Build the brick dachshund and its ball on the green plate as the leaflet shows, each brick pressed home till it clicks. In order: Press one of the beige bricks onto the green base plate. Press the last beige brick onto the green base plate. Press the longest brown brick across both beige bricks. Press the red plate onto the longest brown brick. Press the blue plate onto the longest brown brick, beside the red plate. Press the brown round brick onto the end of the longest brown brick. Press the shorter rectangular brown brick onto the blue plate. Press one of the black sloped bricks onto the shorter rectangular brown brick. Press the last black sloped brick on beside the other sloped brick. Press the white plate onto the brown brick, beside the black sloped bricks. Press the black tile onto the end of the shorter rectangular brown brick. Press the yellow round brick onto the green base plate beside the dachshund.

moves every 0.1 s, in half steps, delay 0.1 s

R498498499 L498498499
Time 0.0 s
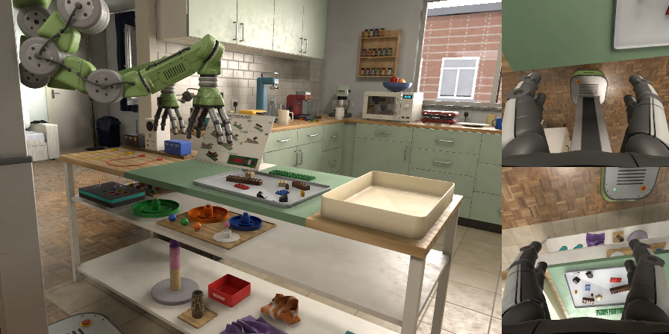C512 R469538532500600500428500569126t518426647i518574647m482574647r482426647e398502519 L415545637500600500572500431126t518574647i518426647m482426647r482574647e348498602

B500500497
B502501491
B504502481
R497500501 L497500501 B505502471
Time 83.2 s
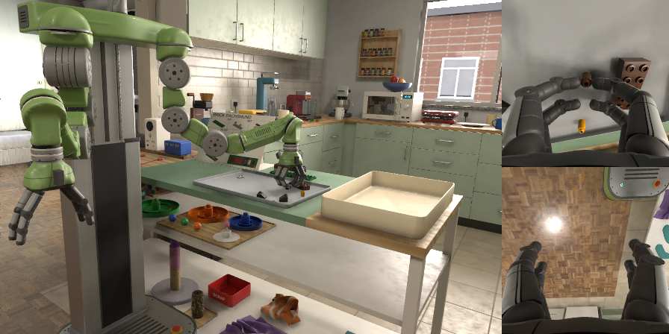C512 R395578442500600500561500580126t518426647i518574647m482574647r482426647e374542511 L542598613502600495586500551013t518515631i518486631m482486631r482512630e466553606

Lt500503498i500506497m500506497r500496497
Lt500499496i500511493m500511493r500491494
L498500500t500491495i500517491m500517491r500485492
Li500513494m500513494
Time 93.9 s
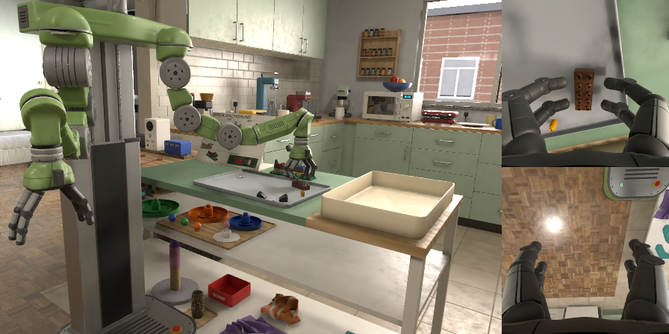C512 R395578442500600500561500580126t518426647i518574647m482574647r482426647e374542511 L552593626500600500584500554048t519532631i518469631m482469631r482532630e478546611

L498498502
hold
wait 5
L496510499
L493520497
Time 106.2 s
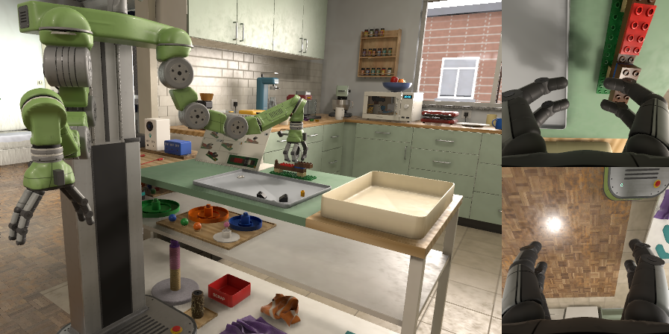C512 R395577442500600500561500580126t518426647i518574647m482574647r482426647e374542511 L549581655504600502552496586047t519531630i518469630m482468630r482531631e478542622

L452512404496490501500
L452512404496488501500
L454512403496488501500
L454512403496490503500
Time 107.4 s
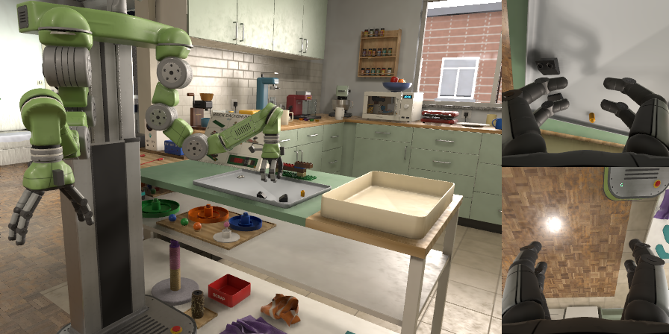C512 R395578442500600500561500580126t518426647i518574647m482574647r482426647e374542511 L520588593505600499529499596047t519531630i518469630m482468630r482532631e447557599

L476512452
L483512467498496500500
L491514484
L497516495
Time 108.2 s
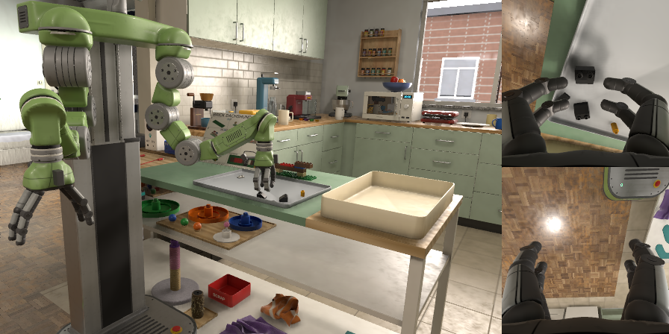C512 R395578442500600500561500580126t518426647i518574647m482574647r482426647e374542511 L516593583505600499525500597047t519531630i518469630m482468630r482532631e444561598

hold
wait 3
L498518498t499496500i500502500m500503500r500497500
L498534498498502500500t499490500i500508500m500508500r500492500e492516502
L498526500t500487500i500511500m500512500r500488500e492508502
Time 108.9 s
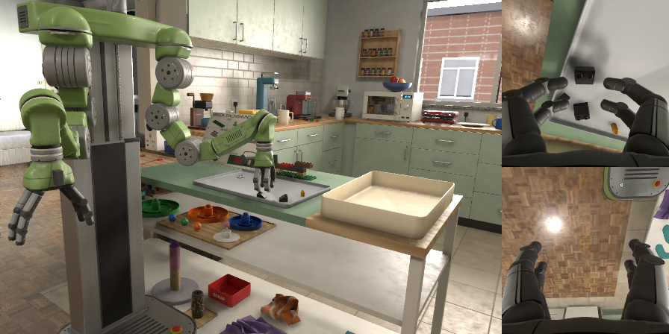C512 R395578442500600500561500580126t518426647i518574647m482574647r482426647e374542511 L515595582505600499525500597044t518529630i518469630m482469630r482530631e443563599

L498512500i500511501m500512500r500488500e496500501
Lt500502500i500501500m500501499r500498499
Lt500502499i500503498m500502498r500498498
hold
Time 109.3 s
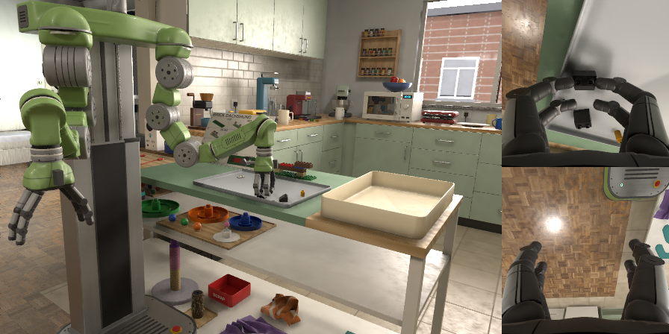C512 R395578442500600500561500580126t518426647i518574647m482574647r482426647e374542511 L515598582505600498526501597029t518522630i518477631m482479630r482520630e443563599

Lt500497498i500505498m500504498r500496498
Lt500497499m500504499r500496499
Lt500496500i500504500m500503500
Lm500502500r500498500
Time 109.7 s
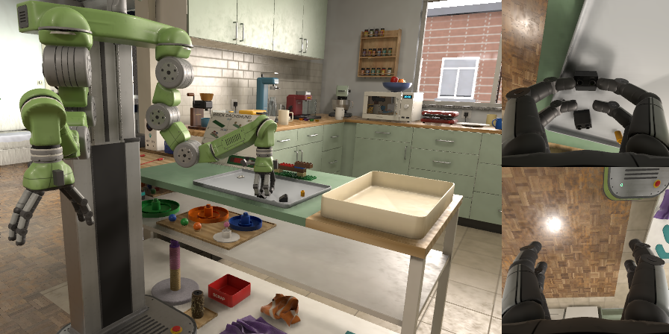C512 R395578442500600500561500580126t518426647i518574647m482574647r482426647e374542511 L516598582505600498526501597027t518522629i518479629m482482628r482517628e443563599

Li500505499m500502500r500498500
L498496500
L498492500t500497499
L498486502t500495498i500507498m500502500r500498500
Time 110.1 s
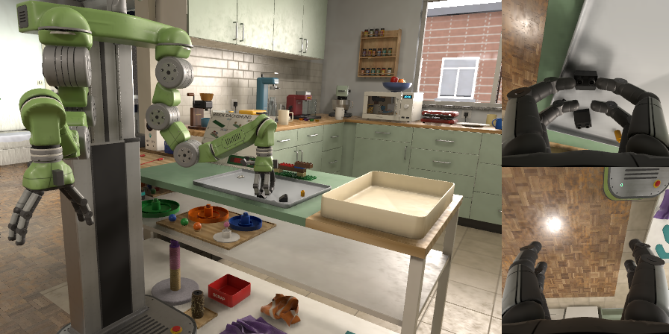C512 R395578442500600500561500580126t518426647i518574647m482574647r482426647e374542511 L515597582504600498526501597026t518521631i518480630m482484628r482515628e443562599

L498480502t500494498m500503500r500497500
L498480500t500493497i500509497m500504499r500496499
L500484500t500492497i500510496m500504499r500496499
L500490500t500492496i500512495m500504498r500496498
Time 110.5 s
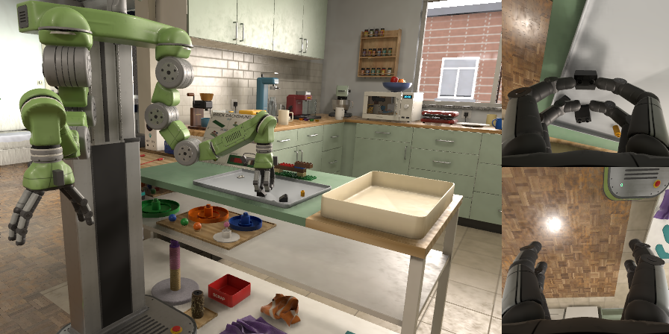C512 R395578442500600500561500580126t518426647i518574647m482574647r482426647e374542511 L515594582505600498526501597025t518520631i518479631m482487628r482512628e443560599

Lt500491496i500513494m500504498r500496498
Lt500492496i500512495m500502499r500498499
L498500502t500493497i500510496m500499501r500501501
Lt500495497i500508497m500496502r500504502
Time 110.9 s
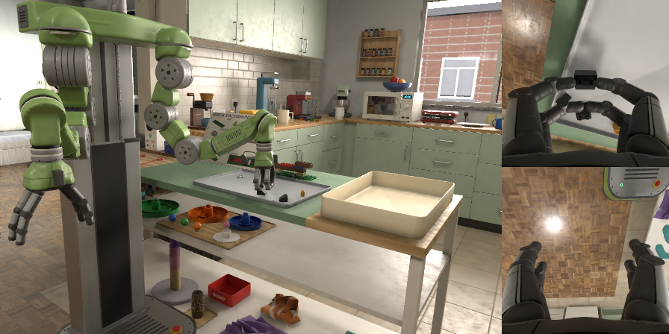C512 R395578442500600500561500580126t518426647i518574647m482574647r482426647e374542511 L516593582505600498526500597025t518520631i518479631m482491626r482509626e443560598

Lt500495498i500506498m500495503r500505503
L498498502t500496498i500505498m500495502r500505502
L502494508500496500500t500497499m500496502r500504502
L508488519500492500500i500504498r500503501
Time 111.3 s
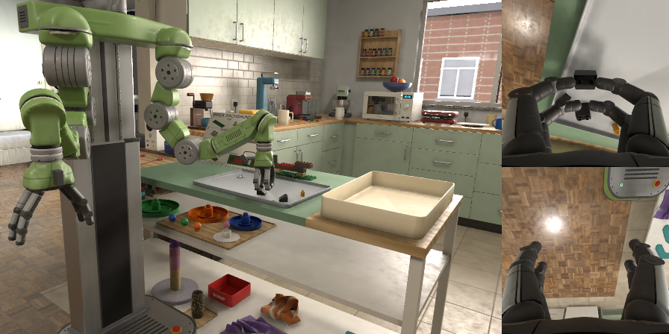C512 R395578442500600500561500580126t518426647i518574647m482574647r482426647e374542511 L516593582505600498526500597025t518520631i518479631m482486629r482514629e443560599

L519486543500486500500i500504499m500498501
L530484569500478500500
L538484586500470500500t500496498i500505498m500501500r500499500
L541482594502468500500i500507497m500502499r500498499
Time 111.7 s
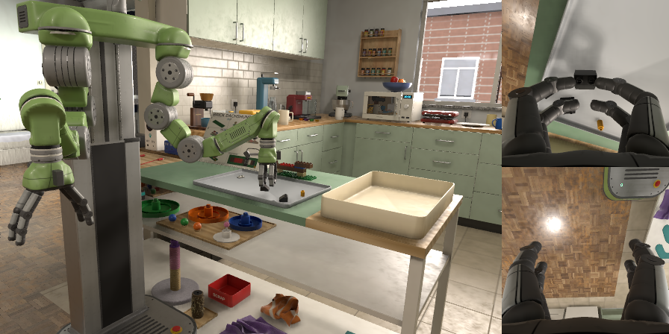C512 R395578442500600500561500580126t518426647i518574647m482574647r482426647e374542511 L521590593505600499513501599025t518520632i518479631m482484630r482516630e449557601

L544482595502468500500t500495497i500508496m500503499r500497499
L544482595502468500500
L542482596502468500500
L541480594502466500500i500508497
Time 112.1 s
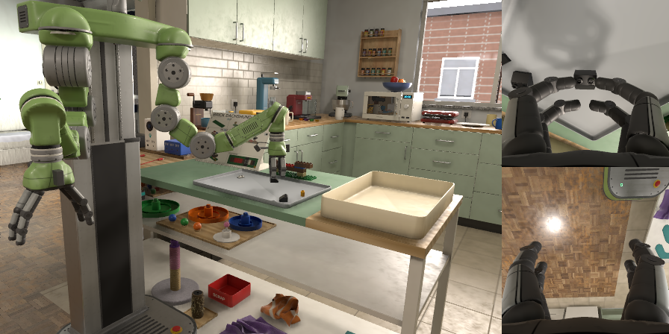C512 R395578442500600500561500580126t518426647i518574647m482574647r482426647e374542511 L530586614504600500488500599025t518520631i518479631m482486629r482513629e459554606

L541480594502466500500
L544480595502468500500t500496498i500507497m500499500r500501500
L541482594502468498500
L541482594502468498500i500506497
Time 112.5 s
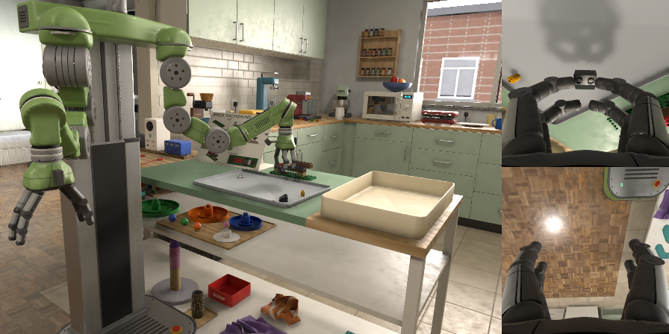C512 R395578442500600500561500580126t518426647i518574647m482574647r482426647e374542511 L540583635503600501464500593025t518520631i518479631m482486629r482513629e471549615

L541480594502468500500t500497498m500499500r500501500
L543478593502468500500
L543480593502466498500
L543480591502466498500t500496498i500506497
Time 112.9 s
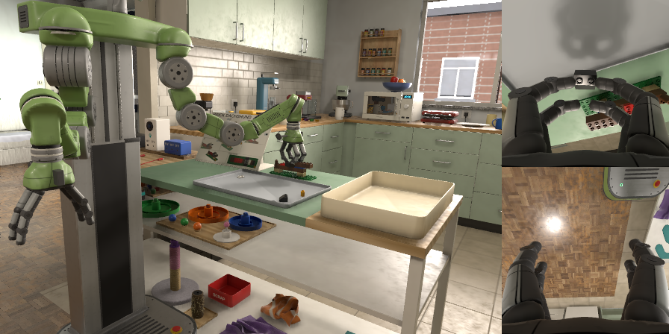C512 R395578442500600500561500580126t518426647i518574647m482574647r482426647e374542511 L550579656502600502442499582025t518520631i518479631m482485629r482514629e484542627

L540480590504468497500t500495498i500507497m500501500r500499500
L537482584504472497500i500508497
L533484571502476498500
L527488556502480498500
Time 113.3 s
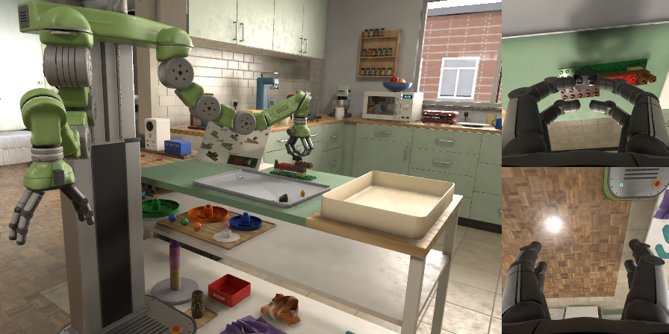C512 R395577442500600500561500580126t518426647i518574647m482574647r482426647e374542511 L558575675501600503425499566025t518520632i518479631m482486629r482514629e493530638

L518498539502486498500i500507497
L511508522502490498500
L506514509t500496498r500501500
L500514502i500506497m500499500
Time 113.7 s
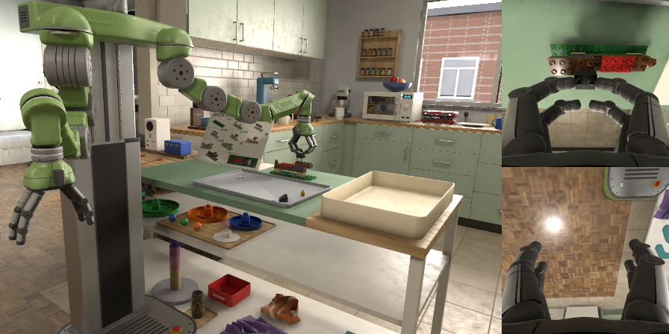C512 R395577442500600500561500580126t518426647i518574647m482574647r482426647e374542511 L562576683501600504419499558025t518520632i518479631m482486629r482513629e495524641

L498508498
hold
hold
hold
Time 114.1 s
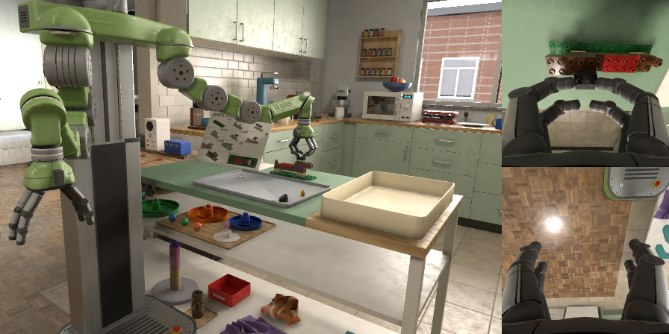C512 R395577442500600500561500580126t518426647i518574647m482574647r482426647e374542511 L562578683502600504419499559025t518520632i518479631m482485629r482514629e495524641

Lt500495498i500507497m500501500r500499500
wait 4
Li500506497m500499500r500501500
Lt500496498i500506498
hold
hold
L496500499500500502500
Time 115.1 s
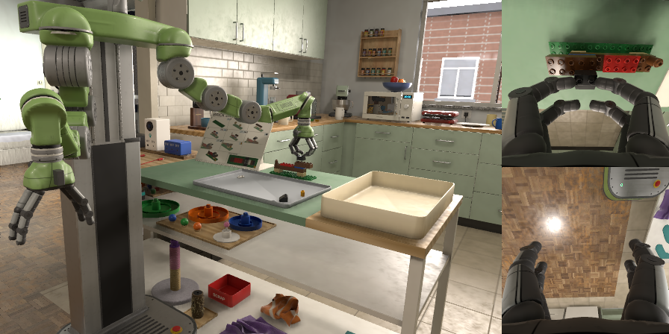C512 R395577442500600500561500580126t518426647i518574647m482574647r482426647e374542511 L562578683502600504419499559025t518520632i518479631m482485629r482514629e495525641

L494500499502500502500
L496500499502500502500
L496502499
L496504499
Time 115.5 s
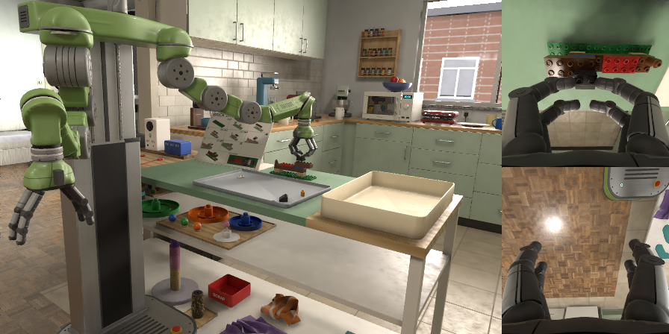C512 R395577442500600500561500580126t518426647i518574647m482574647r482426647e374542511 L562579683501600505419497559025t518520632i518479631m482485629r482514629e495525640

L496504501
L498506500
L498508500
L496514499
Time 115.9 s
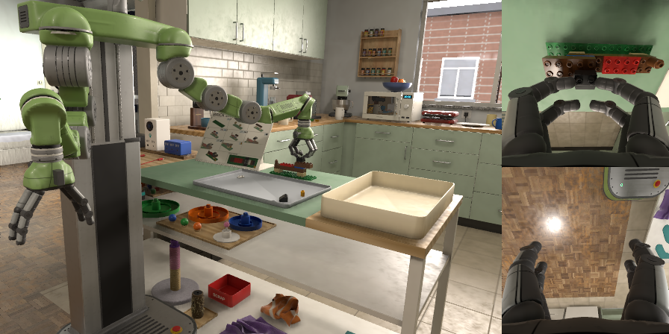C512 R395577442500600500561500580126t518426647i518574647m482574647r482426647e374542511 L562580683501600505419497558025t518520632i518479631m482485629r482514629e495525640

L496518499t500495498i500507497m500501500r500499500
hold
Lt500494498i500509497m500503499r500497499
Lt500493497i500510496m500504498r500497498
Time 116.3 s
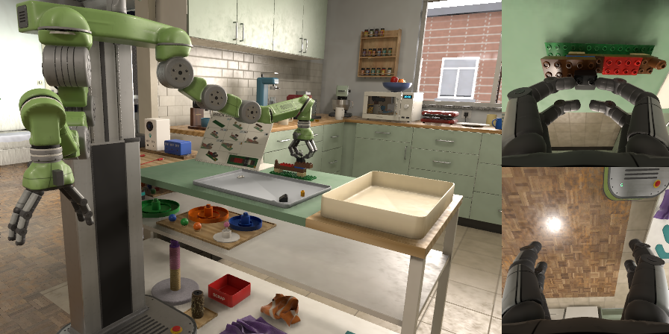C512 R395578442500600500561500580126t518426647i518574647m482574647r482426647e374542511 L562581683501600505419498559026t518520631i518479630m482486629r482513629e495525641

hold
Lt500495498i500508497m500501499r500499499
L498506498t500498500i500503500m500499501r500501501
L498500498t500501500i500500501m500497501r500502501
Lt500502500i500499500m500496501r500503501
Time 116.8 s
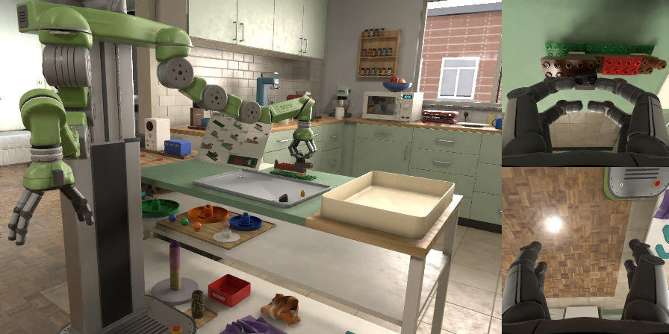C512 R395578442500600500561500580126t518426647i518574647m482574647r482426647e374542511 L562581683501600505419497559026t518520631i518479630m482488628r482512628e495525641

Lt500503500i500497500m500496501r500503501
Lt500503500i500496500m500496500r500504500
Lt500506502i500493501m500492501r500508501
Lt500507500i500493500m500488501r500513501
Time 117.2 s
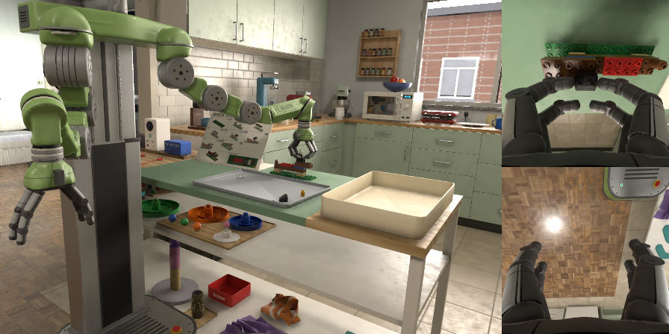C512 R395577442500600500561500580126t518426647i518574647m482574647r482426647e374542511 L562581683500600505419497559030t518523631i518477630m482485629r482515628e495525640

Lt500504500i500496501m500489502r500511502
Li500499500r500508501
L496494499t500503500i500497500m500493501r500507501
L496482499t500503500
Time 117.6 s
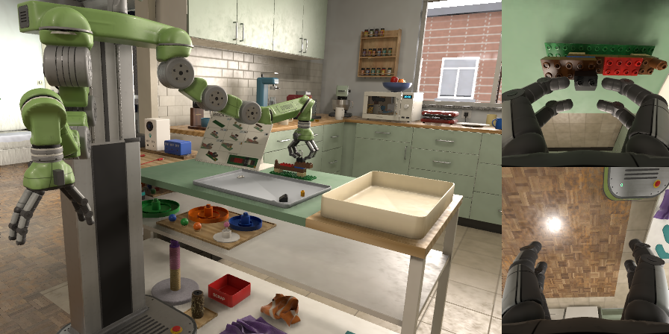C512 R395577442500600500561500580126t518426647i518574647m482574647r482426647e374542511 L562581683500600505419497559042t518529631i518471631m482473630r482527630e495525640

L498468498
L496464489500502498500
L491472475500506498500
L486488450500514498500
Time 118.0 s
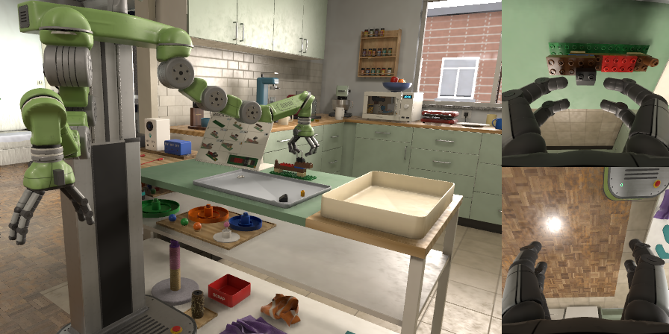C512 R395577442500600500561500580126t518426647i518574647m482574647r482426647e374542511 L562575681502600505420498560047t518532631i518468631m482469631r482531630e494527639

L482502422502522498500
L476512403502526498500
L475514395502528498500
L474514391499530496500
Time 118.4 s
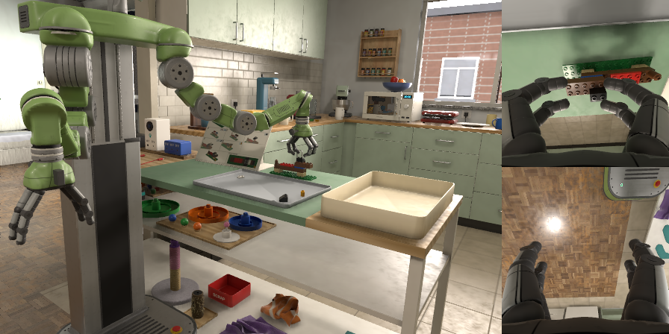C512 R395577442500600500561500580126t518426647i518574647m482574647r482426647e374542511 L558576664505600506430499572047t518532631i518468631m482469631r482531630e488540628

L474516391499530496500
L474516393500530498500
L476516393502530498500
L476516391501530496500
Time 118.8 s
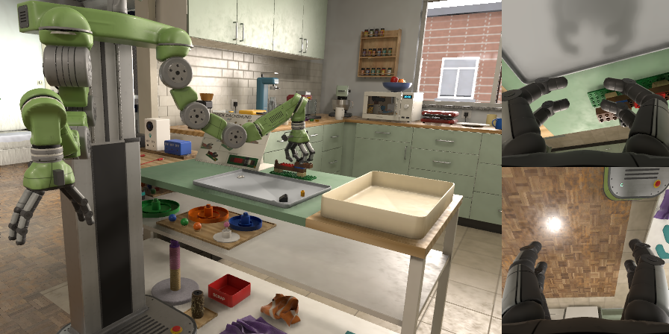C512 R395577442500600500561500580126t518426647i518574647m482574647r482426647e374542511 L554579644509599505446500584047t518532631i518468631m482469631r482531630e481548618

L474516391499530496500
Re500502500 L475514393500530498500e460518455
L476514393500528498500
L476514393499528496500
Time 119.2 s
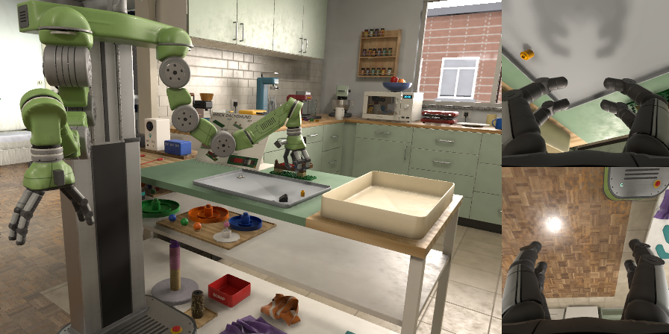C512 R395577442500600500561500580126t518426647i518574647m482574647r482426647e374542511 L549582620513599504466500594047t518532631i518468631m482469631r482531630e472554608

L475518393499530496500
L475516395501530496500
L478514398501528496500
L480512408499526496500
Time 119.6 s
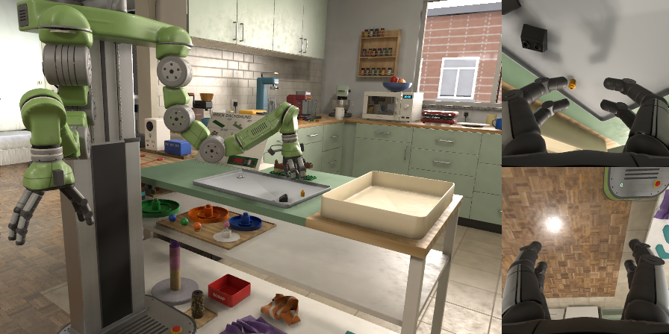C512 R395578442500600500561500580126t518426647i518574647m482574647r482426647e374542511 L543586594517598502490500599047t518532631i518468631m482469631r482531630e463559598

L480512422499522496500
L486510442500516498500
L490512461498512498500
L494514481
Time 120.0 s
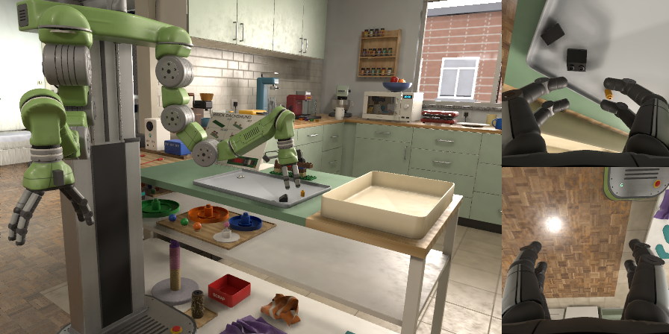C512 R395578442500600500561500580126t518426647i518574647m482574647r482426647e374542511 L540589578519598500505499600047t518532631i518468631m482469631r482531630e460561594

L497514495
L500510500500500500500
hold
hold
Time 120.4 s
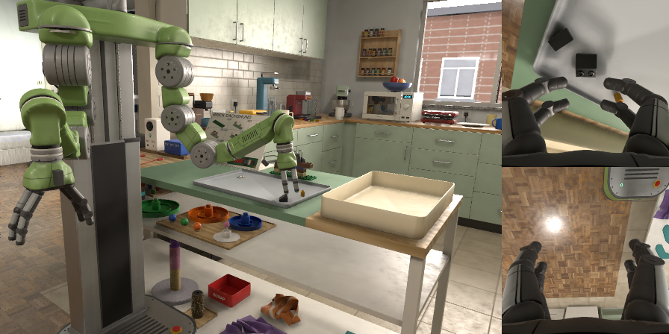C512 R395578442500600500561500580126t518426647i518574647m482574647r482426647e374542511 L540592576520598499506500600047t518532631i518468631m482469631r482531630e459562594

hold
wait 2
L499500504
hold
hold
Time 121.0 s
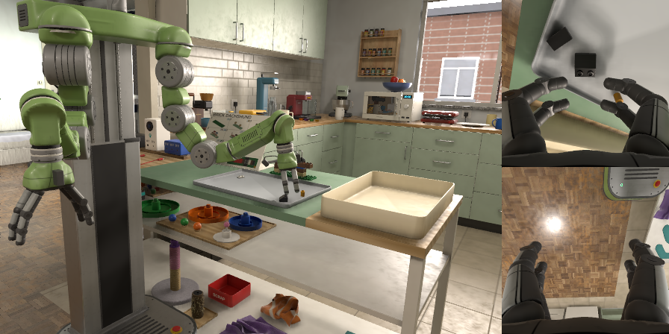C512 R395578442500600500561500580126t518426647i518574647m482574647r482426647e374542511 L540592577520598499506500600047t518532631i518468631m482469631r482531630e459562594

L498498500
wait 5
L498516498t500496500i500506500m500506500r500495500
L496532499t500490500i500511500m500511500r500489500
L496526501t500490500i500512500m500512500r500488500
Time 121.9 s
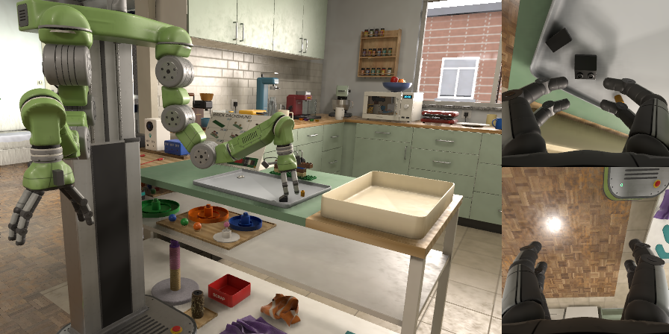C512 R395578442500600500561500580126t518426647i518574647m482574647r482426647e374542511 L540596576520598499506500600039t518528631i518473631m482473631r482527630e458563594

L498510500t500492500i500508500m500507500r500492500
Lt500499499i500503499m500503499r500498499
Lt500499498i500503498m500502498r500499498
Lt500498498i500505497m500503498r500497498
Lt500496499m500503499
